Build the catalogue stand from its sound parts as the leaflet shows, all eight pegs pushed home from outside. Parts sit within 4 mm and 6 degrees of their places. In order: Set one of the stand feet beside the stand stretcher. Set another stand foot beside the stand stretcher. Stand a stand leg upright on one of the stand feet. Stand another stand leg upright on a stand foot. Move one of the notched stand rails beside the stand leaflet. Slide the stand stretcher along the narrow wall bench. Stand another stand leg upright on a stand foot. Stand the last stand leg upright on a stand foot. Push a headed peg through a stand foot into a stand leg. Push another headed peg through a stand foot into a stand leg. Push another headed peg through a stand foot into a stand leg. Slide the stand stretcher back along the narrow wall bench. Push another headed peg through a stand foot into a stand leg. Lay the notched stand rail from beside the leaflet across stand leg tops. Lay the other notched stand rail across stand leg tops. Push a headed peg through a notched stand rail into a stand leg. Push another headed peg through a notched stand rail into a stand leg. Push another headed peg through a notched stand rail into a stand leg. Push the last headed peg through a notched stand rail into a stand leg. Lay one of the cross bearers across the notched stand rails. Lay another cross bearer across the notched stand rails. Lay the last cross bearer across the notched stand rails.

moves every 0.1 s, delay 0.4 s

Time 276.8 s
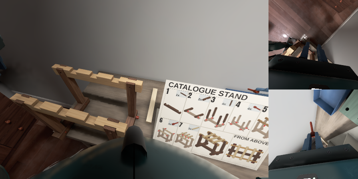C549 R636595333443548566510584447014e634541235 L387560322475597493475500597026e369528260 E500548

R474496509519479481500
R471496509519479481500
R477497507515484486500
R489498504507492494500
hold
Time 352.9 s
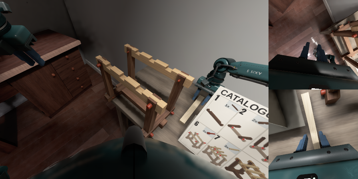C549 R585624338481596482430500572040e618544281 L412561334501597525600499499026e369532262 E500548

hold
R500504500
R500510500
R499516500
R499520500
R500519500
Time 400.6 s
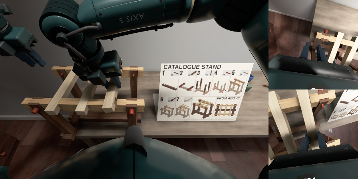C549 R481569313521595524598479496028e545508305 L412562334501597525600499499026e369533262 E500548

R500500497
R500500497501499501500
R500502498501499507500
R501505499500499515500
R501505500500499518500
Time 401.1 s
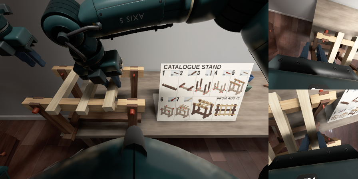C549 R481569314521595524598480496028e545508305 L412562334501597525600499499026e369533262 E500548

R500504500500500519500
R500504499500500518500
R500503498500500517500
R501501499500500510500
R502500500500500503500
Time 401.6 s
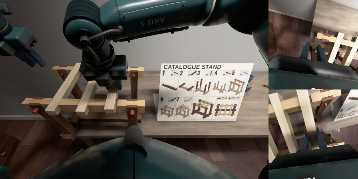C549 R482570314503597526600498498028e555510307 L412562334501597525600499499026e369533262 E500548

R503500500
R503501501500501499500
R502502501500501492500
R501502501499500485500
R500503500499500486500
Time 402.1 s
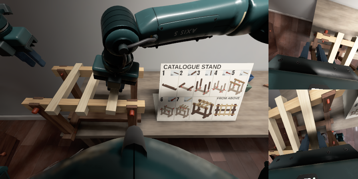C549 R482572314480594526598521497028e567515308 L412562334501597525600499499026e369533262 E500548

R500505500500500490500
R500506500500500494500
R499506500
hold
hold
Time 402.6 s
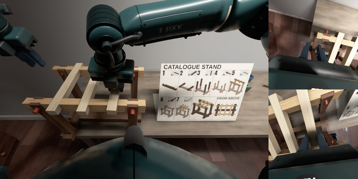C549 R483573314496597525600505497028e560513308 L412562334501597525600499499026e370533262 E500548

hold
R500502499500500500531
hold
hold
hold
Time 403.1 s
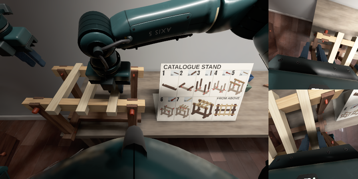C549 R482575314501597526600500496028e556513308 L412562334501597525600499499026e369533262 E500548

hold
hold
R500498500
R500495499
R500489498
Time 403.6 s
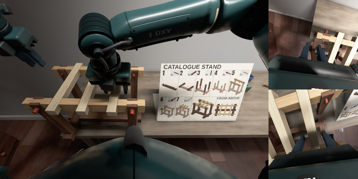C549 R482575314501597526600500496059e556513308 L412562334501597525600499499026e369533262 E500548

R500482496
R503474494
R508468493
R516466492
R525467491
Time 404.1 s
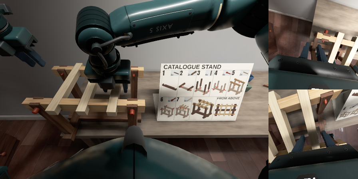C549 R482572313501597526600500496059e556512307 L412562334501597525600499499026e369533262 E500548

R534470490499500500500
R541474489
R542479489
R538483489500500499500
R530487491
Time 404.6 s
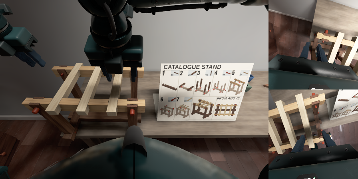C549 R491555309501597526600500497059e564504304 L412562334501597525600499499026e369533262 E500548

R520491495
R511496498
R504499499
hold
hold
